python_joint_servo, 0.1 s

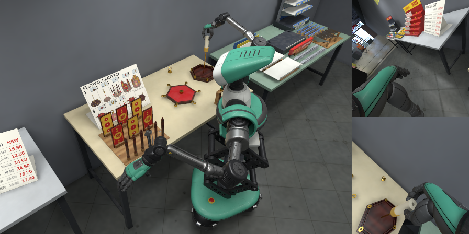R joints 80 132 -63 87 107 -66 -7, 211 -729 324, 1 0 -100, 83 -56 1, 21, tips 15 29 124, 24 64 125, 6 66 125, -10 43 56, -22 42 51. L joints 97 87 -62 91 72 -83 28, 494 553 330, 1 0 -100, -89 -45 -1, 96, tips 15 12 123, 21 -106 124, 4 -106 125, -13 -107 122, -28 -104 102. Torso joints 216. Base. Camera 290 1180 1323, 5 -72 -69, -100 -10 3
right.servo_j([1.400, 2.312, -1.097, 1.526, 1.867, -1.150, -0.123])
right.gripper.move(0.021)
right.move_thumb(0.015, 0.029, 0.124)
right.move_index(0.024, 0.064, 0.125)
right.move_middle(0.006, 0.066, 0.125)
right.move_ring(-0.010, 0.043, 0.056)
right.move_little(-0.022, 0.042, 0.051)
left.servo_j([1.696, 1.521, -1.078, 1.591, 1.263, -1.450, 0.480])
left.gripper.move(0.096)
left.move_thumb(0.015, 0.012, 0.123)
left.move_index(0.021, -0.106, 0.124)
left.move_middle(0.004, -0.106, 0.125)
left.move_ring(-0.013, -0.107, 0.122)
left.move_little(-0.028, -0.104, 0.102)
torso.move(0.216)
base.move(0.000, 0.000, 0.000)

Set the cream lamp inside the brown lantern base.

right.servo_j([1.412, 2.333, -1.113, 1.561, 1.864, -1.139, -0.112])
right.gripper.move(0.006)
right.move_thumb(0.016, 0.044, 0.119)
right.move_index(0.023, 0.058, 0.123)
right.move_middle(0.006, 0.057, 0.122)
left.servo_j([1.695, 1.522, -1.078, 1.591, 1.264, -1.449, 0.480])
